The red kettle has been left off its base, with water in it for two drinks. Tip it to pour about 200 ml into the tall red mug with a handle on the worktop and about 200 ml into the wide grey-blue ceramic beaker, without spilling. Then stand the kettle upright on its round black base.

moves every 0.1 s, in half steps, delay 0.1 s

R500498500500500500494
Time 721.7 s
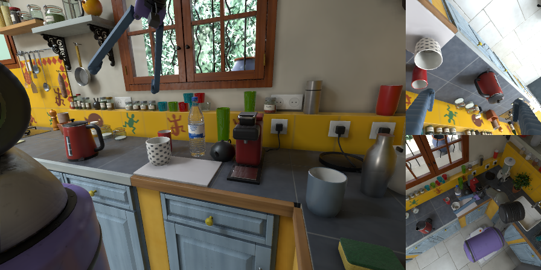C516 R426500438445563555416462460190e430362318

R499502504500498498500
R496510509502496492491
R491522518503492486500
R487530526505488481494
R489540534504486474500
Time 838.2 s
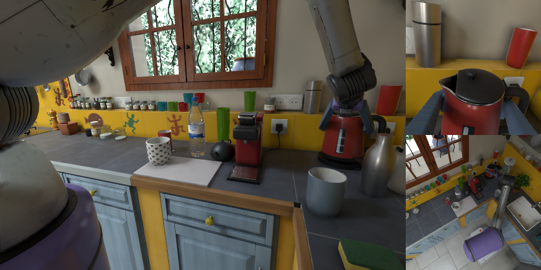C516 R656562453554550567579496439131e532426354

hold
hold
R499490498
hold
hold
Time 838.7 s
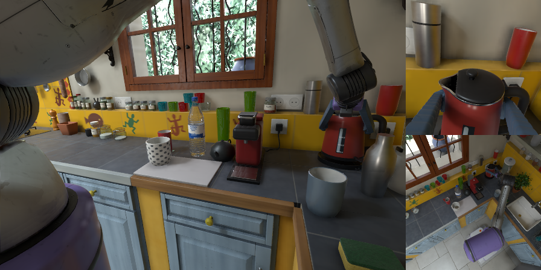C516 R656561454554550567579496439131e532426354

hold
hold
hold
hold
hold
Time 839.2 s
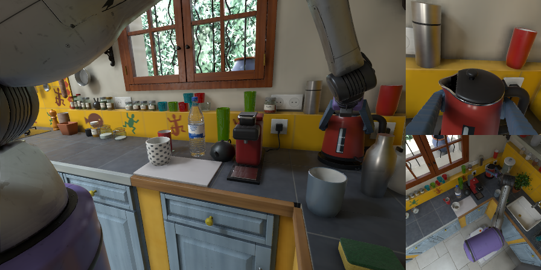C516 R656561453554550567579497439131e532426354

hold
hold
hold
hold
hold
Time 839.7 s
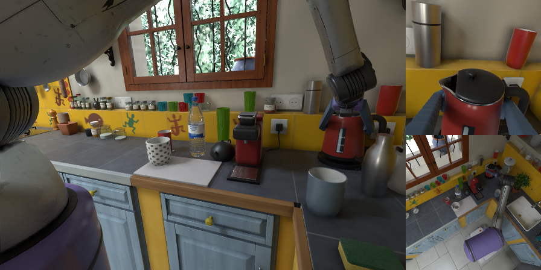C516 R656561454554550567579496439131e532426354

hold
hold
hold
hold
hold
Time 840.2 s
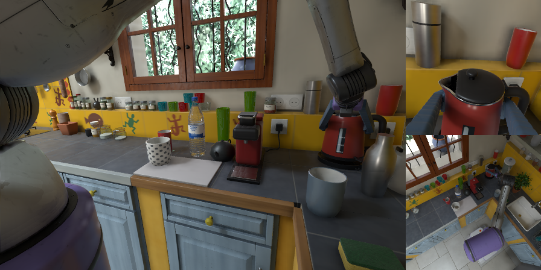C516 R656561453554550567579496439131e532426354

hold
hold
hold
hold
hold
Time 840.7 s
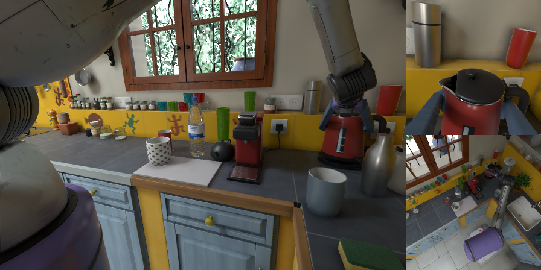C516 R656561453554550567579496439131e532426354

hold
hold
hold
hold
hold
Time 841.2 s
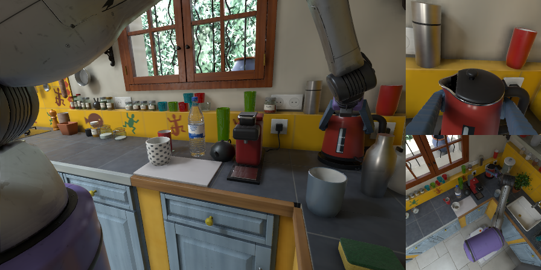C516 R656561454554550567579496439131e532426354

hold
hold
hold
hold
hold
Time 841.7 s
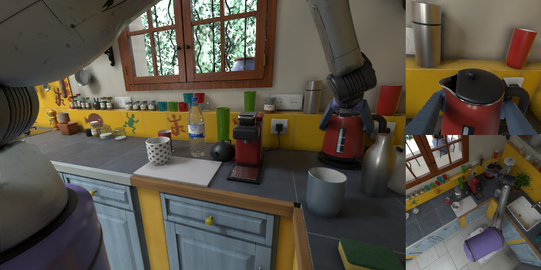C516 R656561454554550567579496439131e532426354

hold
hold
hold
hold
hold
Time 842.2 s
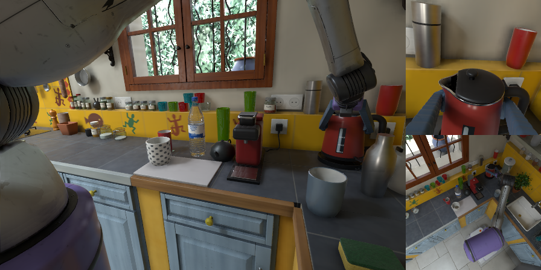C516 R656561453554550567579496439131e532426354

hold
hold
hold
hold
hold
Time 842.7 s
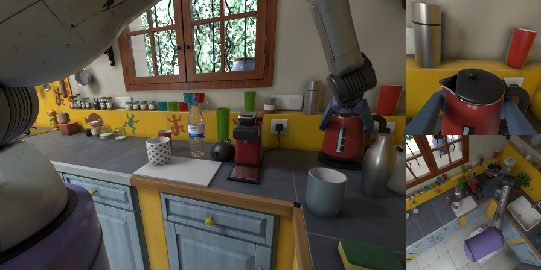C516 R656561454554550567579496439131e532426354

hold
hold
hold
hold
hold
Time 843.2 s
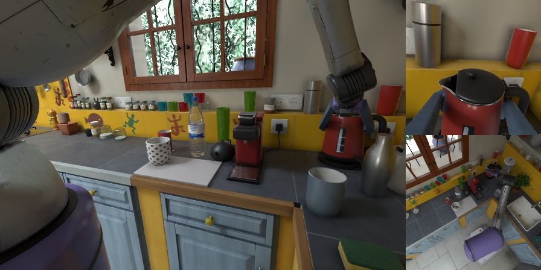C516 R656561453554550567579496439131e532426354

hold
hold
hold
hold
hold
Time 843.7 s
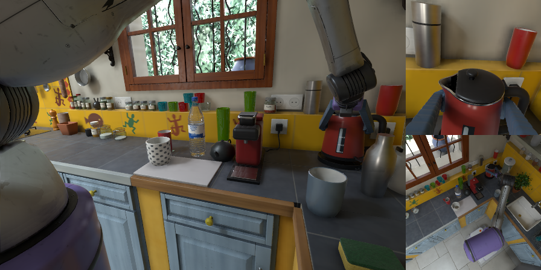C516 R656561454554550567579496439131e532426354

hold
hold
hold
hold
hold
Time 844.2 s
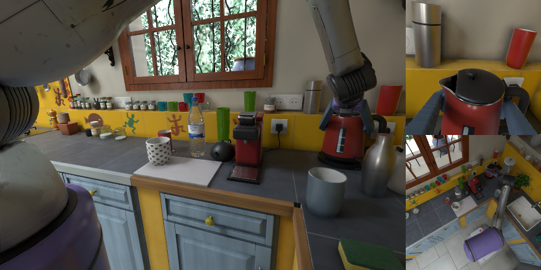C516 R656561454554550567579496439131e532426354

hold
hold
hold
hold
hold
